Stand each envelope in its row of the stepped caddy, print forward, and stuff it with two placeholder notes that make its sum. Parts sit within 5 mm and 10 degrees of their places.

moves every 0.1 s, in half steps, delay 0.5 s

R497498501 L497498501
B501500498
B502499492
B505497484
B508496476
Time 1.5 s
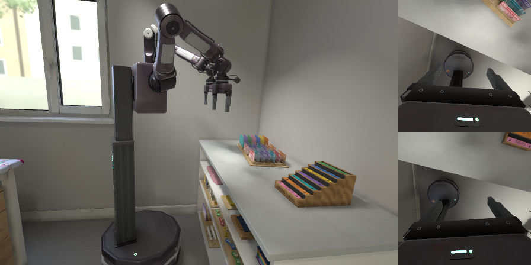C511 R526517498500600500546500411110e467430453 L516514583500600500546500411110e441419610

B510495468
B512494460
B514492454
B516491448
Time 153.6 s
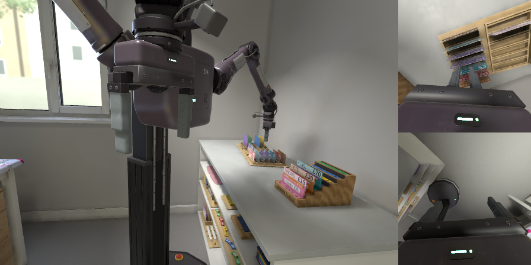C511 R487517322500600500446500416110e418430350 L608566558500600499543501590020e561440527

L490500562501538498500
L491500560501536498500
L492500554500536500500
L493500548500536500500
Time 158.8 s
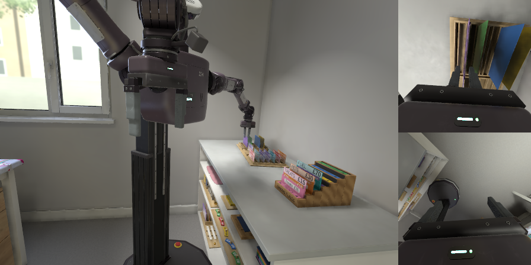C511 R483517346500600500446500416110e413430373 L596579636500600499600500499020e553482570

hold
hold
hold
hold
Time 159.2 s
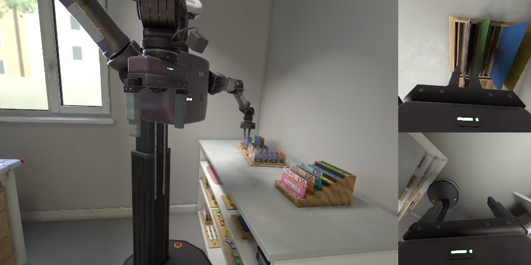C511 R483517346500600500446500416110e413430373 L596581636500600500600500499020e553483570

hold
hold
hold
L498484499
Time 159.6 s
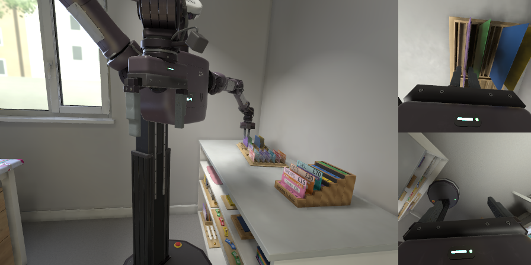C511 R483517346500600500446500416110e413430373 L596581636500600500600500499009e553483570

L499468497
L497440496
L497418492500500500500
L500404482
L501406470
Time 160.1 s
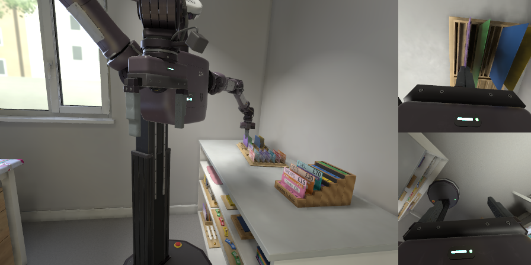C511 R483517346500600500446500416110e413430373 L596580636500600500600500499000e553482570

L503424461
L503444457500498500500
L504464464500490500500
L503476470499480502500
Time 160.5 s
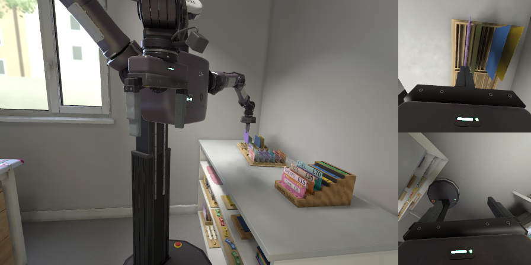C511 R483517346500600500446500416110e413430373 L596567635500600500600500499000e554473568

L501484474497470501500
L501484474500464500500
L501486470500464500500
L503486466500464500500
